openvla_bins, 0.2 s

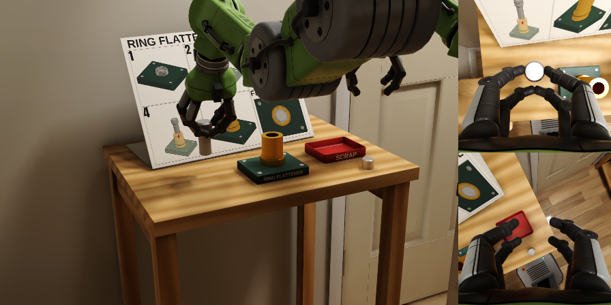R 305 -146 1217, 4 73 69, 100 -1 -5, 49, tips 18 -33 147, 18 32 147, -18 32 147, -18 -32 147. L -45 -49 1125, -10 72 69, 95 -14 28, 27, tips 18 21 146, 18 -22 146, -18 -5 141, -18 5 141. Base. Camera 448, -3 -94 -34

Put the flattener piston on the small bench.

128 128 128 128 128 128 99 128 128 128 128 128 128 128 128 128 128 128 128 100 145 132 127 115 124 25 128 128 128 128 128 128 128 128 128 128 128 128 128 128 128
